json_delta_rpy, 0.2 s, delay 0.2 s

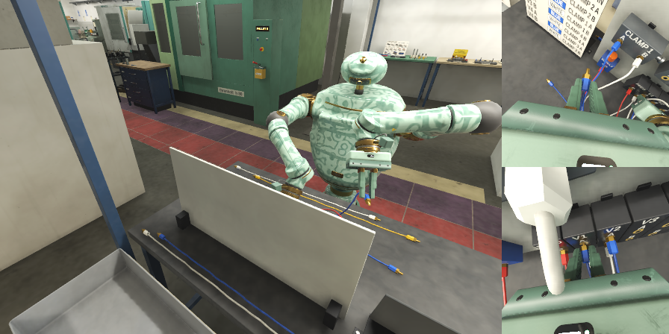R 710 -10 111, 64 0 -77, 0 -100 -1, 15. L 572 201 270, 57 30 -77, 47 -88 0, 15. Base. Camera 1212 276 701, -68 -52 -52, -60 80 -1

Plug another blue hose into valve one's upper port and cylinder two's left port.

{"right": {"position": {"x": 6.9, "y": 0.2, "z": -0.8}, "grip": 0.00}, "left": {"grip": 0.07}}
